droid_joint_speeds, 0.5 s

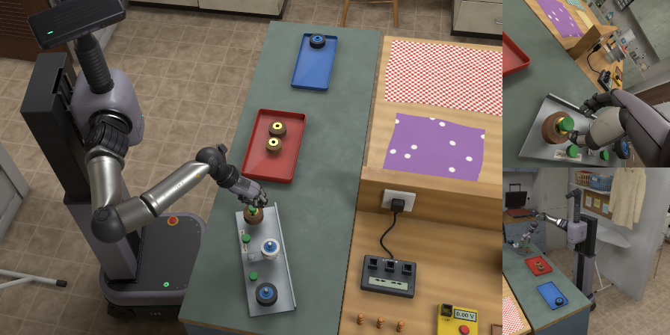R joints 131 81 56 126 -114 -73 63, 461 -271 1015, 0 0 -100, 96 -27 0, 33, tips 13 17 104, 20 62 105, 5 62 105, -9 34 56. Torso joints 776. Base. Camera 563 -1171 2381, -6 60 -80, 100 1 -7

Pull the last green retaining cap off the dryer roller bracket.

[-0.11, 0.00, -0.10, 0.02, -0.17, 0.12, 0.11, 0.58, 0.000, 0.000, 0.000, 0.000, 0.000, 0.000, 0.000, 0.000, 0.000, 0.000, 0.000, 0.000, 0.000, 0.000, 0.000, 0.000]
